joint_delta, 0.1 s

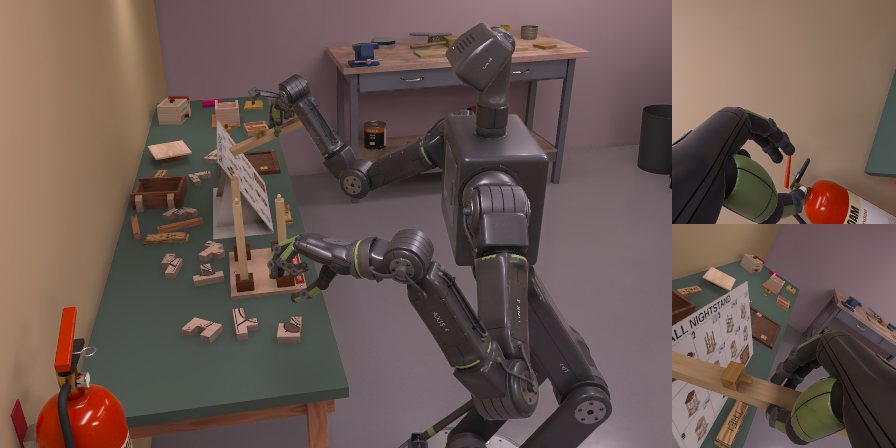R joints 55 19 13 88 -37 -100 34, 542 -536 354, 19 -25 -95, 21 -93 29, 17, tips 15 30 124, 24 62 125, 6 63 125, -10 43 55, -22 42 51. L joints 1 48 46 129 81 -73 -28, 412 386 389, 68 0 -73, -61 55 -57, 36, tips 15 -21 124, 24 -72 126, 6 -72 125, -10 -40 66, -21 -40 59. Torso joints 457. Base. Camera 287 1300 952, 4 -89 -44, -100 -3 -3

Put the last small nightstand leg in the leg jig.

R499506474494512508451485t501512497i499493499m500494498r500500500l500500500 L500500500500500500500501t500500500i500500500r500500500l500500500 B500500500
